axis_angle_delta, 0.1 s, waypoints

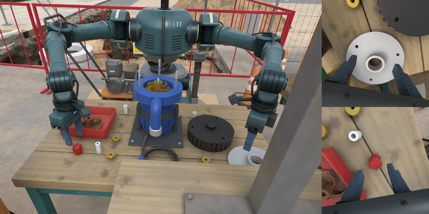R 585 -282 793, 0 -1 -100, 97 -26 1, 46. L 592 306 824, 0 -1 -100, -85 52 0, 72. Base. Camera 1110 24 1260, -85 -2 -53, -4 100 3

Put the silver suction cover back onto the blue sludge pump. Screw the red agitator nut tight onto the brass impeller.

right position: 0.0 0.0 -0.1; rotation: 0.72 0.34 -0.61 0.5
left position: 1.7 3.1 -3.4; rotation: 0.35 -0.02 0.94 1.5
base: -0.1 0.0 0.0
